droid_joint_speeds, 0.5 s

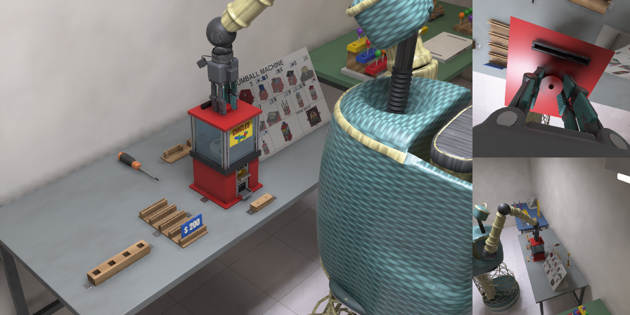R joints 156 1 17 115 -11 -45 27, 634 -87 309, -3 0 -100, -7 -100 0, 35. Torso joints 596. Base. Camera -442 1127 1191, 54 -64 -55, -76 -65 0

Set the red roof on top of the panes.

[0.06, 0.01, 0.01, -0.04, 0.00, -0.10, -0.02, 0.37, 0.000, 0.000, 0.000, 0.000]
